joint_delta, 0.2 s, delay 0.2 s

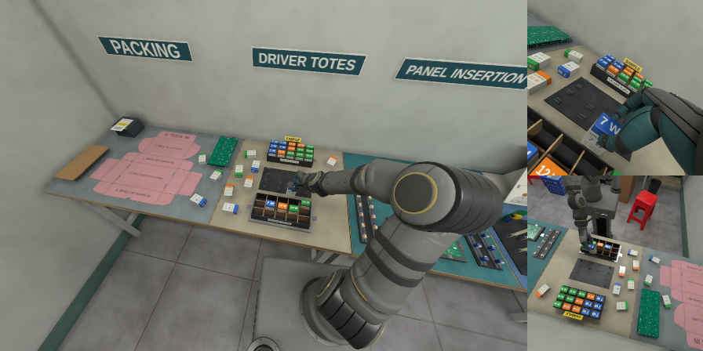R joints 37 23 45 131 26 -8 -18, 468 93 127, 2 30 -95, 100 -6 0, 13, tips 13 21 104, 13 57 105, 5 37 60. Torso joints 539. Base. Camera 15 168 751, 62 7 -78, 12 -99 0

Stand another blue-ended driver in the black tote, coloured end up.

R500591633508518396585496t500503499i500498499m500500500
